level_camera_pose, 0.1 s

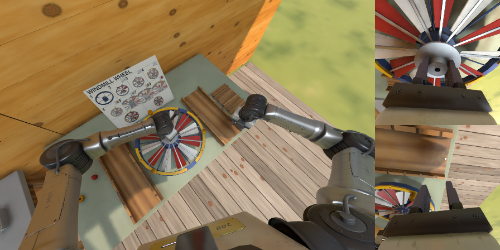R 253 606 243, -1 100 0, 83 1 -56, 37. L -101 668 204, 0 100 0, 76 0 -66, 37. Base. Head -15 69. Camera 800, 0 93 36, 100 0 0
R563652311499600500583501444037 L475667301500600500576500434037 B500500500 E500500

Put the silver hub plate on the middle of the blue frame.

L475672301500600500576500435000
